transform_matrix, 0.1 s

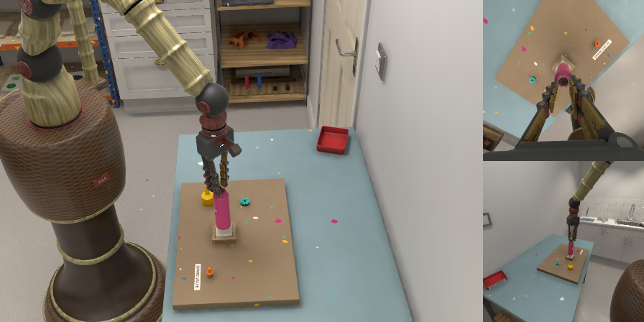R 616 118 234, 0 -1 -100, -9 -100 1, 25. Base. Camera 1429 -667 1275, -52 56 -65, 76 65 -4
matrix: 0.996 -0.090 -0.004 0.616 -0.090 -0.996 -0.006 0.118 -0.004 0.006 -1.000 0.234; gripper: 0.025
base: 0.000 0.000 0.000

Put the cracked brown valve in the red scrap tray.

matrix: 0.996 -0.089 -0.002 0.615 -0.089 -0.996 -0.005 0.118 -0.001 0.005 -1.000 0.233; gripper: 0.006
